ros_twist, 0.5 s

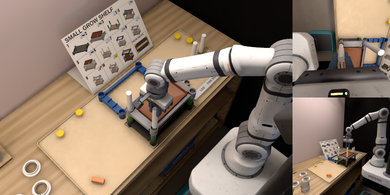R 381 159 265, 0 0 -100, 100 9 0, 21. Base. Camera -27 625 1286, 39 -40 -83, -71 -70 0

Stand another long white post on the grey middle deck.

twist: {linear: {x: 0.000, y: 0.003, z: -0.011}, angular: {x: 0.00, y: 0.00, z: 0.00}}
gripper: {position: 0.009}
cmd_vel: {linear: {x: 0.000, y: 0.000}, angular: {z: 0.000}}
